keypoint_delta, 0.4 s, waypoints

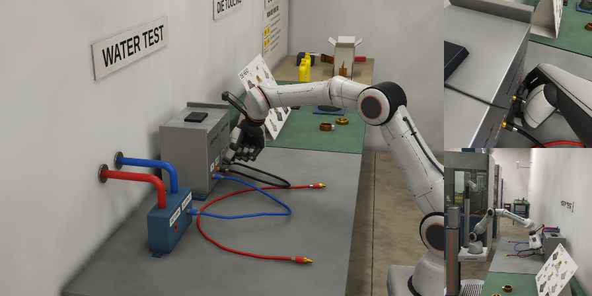R 4 730 1771, -50 85 -20, 22 34 91, 10, tips 24 44 155, 25 88 158, 10 63 92, -14 59 82, -31 57 74. Base. Camera 777, -1 35 94, 100 2 0

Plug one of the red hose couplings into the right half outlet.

R501498500501502505499499496t500500500i500501499m499499512r500498508l501498508 B500500500
